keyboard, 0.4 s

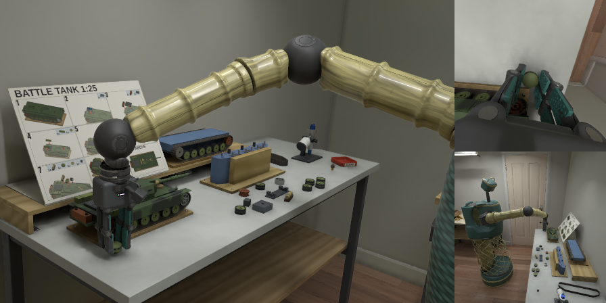R -217 475 928, 0 100 1, -76 1 -65, 28. Camera 512, 2 26 96, 100 -7 0

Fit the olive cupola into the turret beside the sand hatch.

> d2 r64 w14 q1 x3
